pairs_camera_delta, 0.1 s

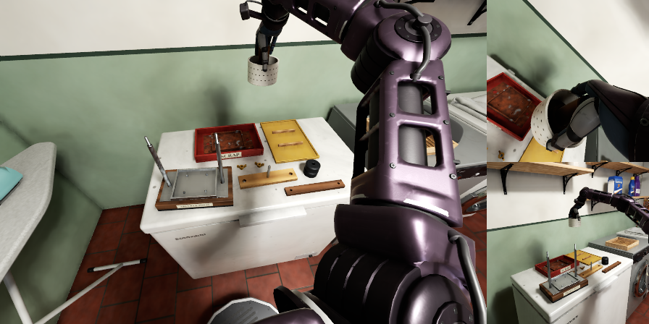R 55 -301 542, 1 69 73, -13 -72 68, 81, tips 13 -8 103, 18 90 103, 3 91 104, -10 89 103, -24 83 88. Base. Head -30 46. Camera 571, 0 -69 -73

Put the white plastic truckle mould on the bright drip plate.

position x=-54 y=+17 z=-6 rotation rx=-0.1 ry=+0.3 rz=+0.4 grip=-9 thumb thumb_x=-4 thumb_y=+35 thumb_z=+0 index index_x=-2 index_y=-22 index_z=+3 middle middle_x=+1 middle_y=-23 middle_z=+0 ring ring_x=+1 ring_y=-9 ring_z=+2 little little_x=+0 little_y=+0 little_z=+0 | base forward=+0 left=+0 turn_left=+0.0
